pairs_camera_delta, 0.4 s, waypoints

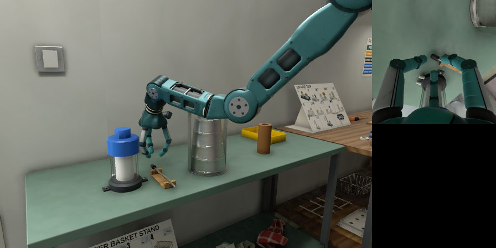R -115 100 900, -1 98 22, 45 20 -87, 35, tips 0 -25 152, 22 13 152, -23 13 152. Base. Camera 363, 0 -98 -22

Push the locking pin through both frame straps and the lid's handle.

position x=-3 y=+49 z=+4 rotation rx=-0.3 ry=-1.9 rz=-1.0 index index_x=+0 index_y=+0 index_z=+0 middle middle_x=+0 middle_y=+0 middle_z=+0 | base forward=+0 left=+0 turn_left=+0.0
